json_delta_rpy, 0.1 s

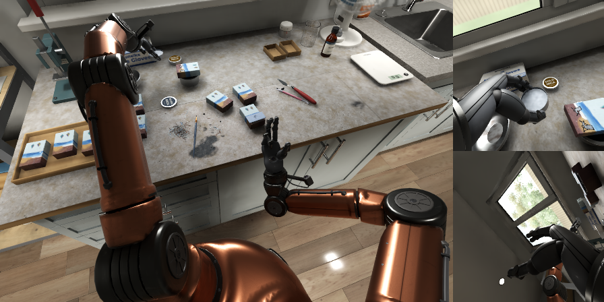R 411 69 159, 0 0 100, 73 69 0, 71, tips 12 -2 105, 20 81 105, 5 81 106, -9 33 55. L 599 622 120, 46 -29 -84, -53 -85 0, 48, tips 13 -9 104, 20 -71 105, 5 -69 105, -9 -36 47. Camera 45 33 568, 51 26 -82, 46 -89 0

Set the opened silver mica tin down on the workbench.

{"left": {"position": {"x": 6.8, "y": 12.3, "z": -15.5}, "rotation": {"roll": -0.1, "pitch": -0.1, "yaw": 4.2}, "grip": 0.41}}
